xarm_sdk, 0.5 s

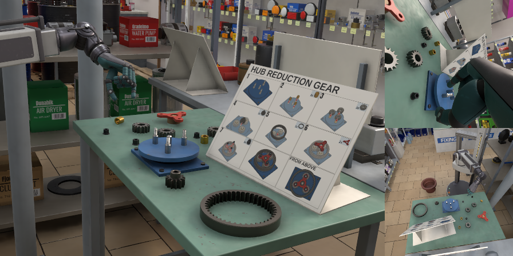R 527 334 144, 22 -45 -87, 97 19 15, 24, tips 15 18 122, 15 78 123, 6 36 87, -9 31 78, -18 32 70. Base. Camera 982 -986 480, -17 94 -30, 98 19 5
arm.set_servo_cartesian([527.5, 334.4, 143.9, 170.2, 28.4, 96.4])
arm.set_gripper_position(217)
arm.move_thumb(15.1, 18.2, 121.9)
arm.move_index(15.0, 77.5, 123.1)
arm.move_middle(6.4, 36.4, 86.7)
arm.move_ring(-8.5, 31.5, 77.9)
arm.move_little(-18.4, 31.9, 70.0)
base.move(0.0, 0.0, 0.0)

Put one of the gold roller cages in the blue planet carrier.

arm.set_servo_cartesian([478.0, 399.2, 143.5, 171.7, 10.4, 86.1])
arm.move_thumb(15.3, 18.3, 122.0)
arm.move_index(14.7, 76.9, 123.3)
arm.move_middle(6.3, 36.4, 87.2)
arm.move_ring(-8.3, 31.8, 77.5)
arm.move_little(-18.0, 32.0, 69.8)
base.move(-0.2, 0.1, 0.0)
